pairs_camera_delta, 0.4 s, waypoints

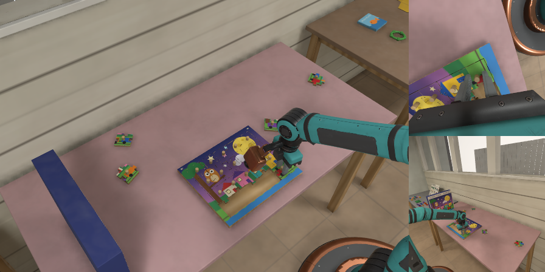R 276 111 1324, 0 65 76, 42 69 -59, 25. Camera 1099, 0 -66 -76

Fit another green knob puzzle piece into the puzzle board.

position x=+1 y=-10 z=-7 rotation rx=-0.1 ry=+0.6 rz=+0.5 grip=+1
